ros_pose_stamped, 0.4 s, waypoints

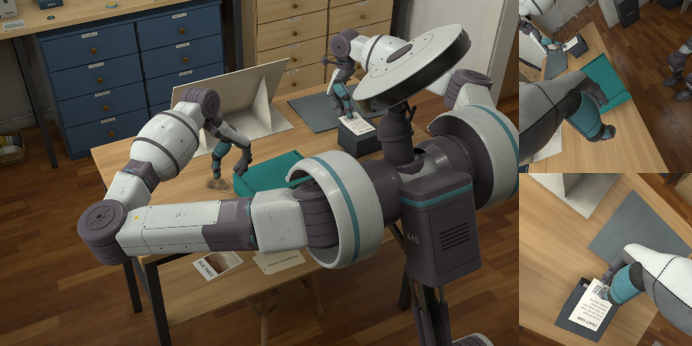R 759 -326 944, -69 -2 -72, 72 2 -69, 1, tips 21 45 153, 30 66 154, 6 66 154. L 585 202 1014, -2 24 -97, -9 97 24, 52, tips 21 -22 153, 29 -94 155, 6 -94 154. Base. Camera -710 718 2101, 71 -34 -62, -45 -89 -2
right_pose: {position: {x: 0.7588, y: -0.3259, z: 0.9440}, orientation: {x: -0.645, y: -0.666, z: 0.268, w: 0.261}}
right_gripper: {position: 0.0008}
right_thumb: {thumb_x: 0.0214, thumb_y: 0.0446, thumb_z: 0.1531}
right_index: {index_x: 0.0298, index_y: 0.0658, index_z: 0.1543}
right_middle: {middle_x: 0.0056, middle_y: 0.0659, middle_z: 0.1540}
left_pose: {position: {x: 0.5850, y: 0.2024, z: 1.0138}, orientation: {x: 0.043, y: -0.992, z: -0.119, w: 0.004}}
left_gripper: {position: 0.0521}
left_thumb: {thumb_x: 0.0215, thumb_y: -0.0215, thumb_z: 0.1533}
left_index: {index_x: 0.0294, index_y: -0.0941, index_z: 0.1546}
left_middle: {middle_x: 0.0060, middle_y: -0.0939, middle_z: 0.1541}
base: {forward: 0.0000, left: 0.0000, turn_left: 0.000}

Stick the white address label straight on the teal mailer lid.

right_pose: {position: {x: 0.7589, y: -0.3258, z: 0.9436}, orientation: {x: -0.645, y: -0.666, z: 0.268, w: 0.261}}
right_gripper: {position: 0.0000}
right_thumb: {thumb_x: 0.0225, thumb_y: 0.0591, thumb_z: 0.1488}
right_index: {index_x: 0.0290, index_y: 0.0581, index_z: 0.1519}
right_middle: {middle_x: 0.0066, middle_y: 0.0624, middle_z: 0.1526}
left_pose: {position: {x: 0.5852, y: 0.2024, z: 1.0137}, orientation: {x: 0.043, y: -0.992, z: -0.119, w: 0.004}}
left_gripper: {position: 0.0525}
left_thumb: {thumb_x: 0.0216, thumb_y: -0.0214, thumb_z: 0.1532}
left_index: {index_x: 0.0294, index_y: -0.0943, index_z: 0.1546}
left_middle: {middle_x: 0.0060, middle_y: -0.0933, middle_z: 0.1538}
